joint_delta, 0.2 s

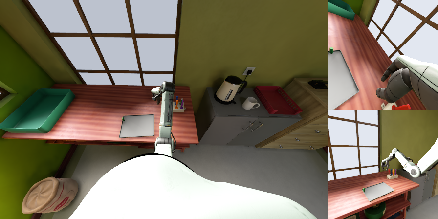R joints 22 30 93 21 -90 -28, 704 -150 982, 2 2 -100, 97 23 2, 12, tips 20 34 149, 20 79 150, 8 52 89, -13 48 80. Torso joints 676. Camera 101 -23 1650, 59 -19 -79, -30 -95 0

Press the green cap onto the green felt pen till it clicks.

R445478521469513547501t500500500i500500500m500500500r500500500
